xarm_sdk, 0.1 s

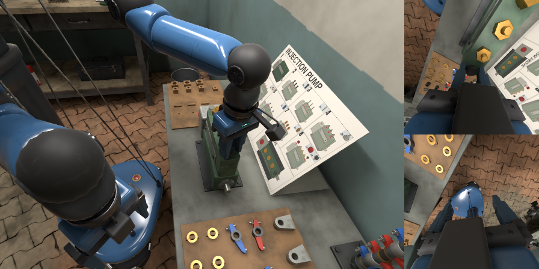R 333 -360 182, 0 0 -100, -50 -87 0, 94. L 537 -145 181, 0 0 -100, 81 59 0, 29. Base. Camera 476 -474 590, -2 67 -74, 100 7 3
right.set_servo_cartesian([332.6, -360.1, 181.6, -179.9, 0.1, -30.0])
right.set_gripper_position(850)
left.set_servo_cartesian([536.8, -144.5, 180.9, -179.8, -0.2, 126.0])
left.set_gripper_position(264)
base.move(0.0, 0.0, 0.0)

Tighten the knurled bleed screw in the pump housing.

right.set_servo_cartesian([332.5, -360.0, 181.9, -179.9, 0.1, -30.0])
left.set_servo_cartesian([536.9, -144.7, 181.4, -179.8, -0.2, 125.9])
left.set_gripper_position(128)
base.move(-0.1, 0.1, 0.0)
